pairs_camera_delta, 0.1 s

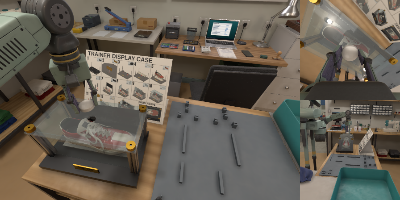R -207 9 454, 0 75 66, 90 -29 32, 45. Base. Head 9 41. Camera 535, 0 -75 -66

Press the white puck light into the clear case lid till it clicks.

position x=+0 y=+0 z=+0 rotation rx=+0.0 ry=+0.0 rz=-0.1 grip=-9 | base forward=+0 left=+0 turn_left=+0.0
